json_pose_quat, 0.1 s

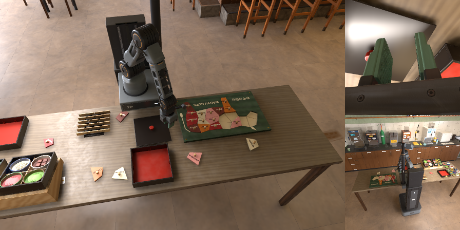R 329 164 90, -1 1 -100, 88 48 0, 32. Base. Camera 1135 42 1148, -63 11 -77, 18 98 0
{"arm": {"position": [0.329, 0.164, 0.090], "rotation": [0.005, -0.509, -0.861, -0.002], "gripper": 0.032}, "base": [0.000, 0.000, 0.000]}

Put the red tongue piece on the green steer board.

{"arm": {"position": [0.341, 0.095, 0.090], "rotation": [0.003, -0.535, -0.845, 0.002]}}
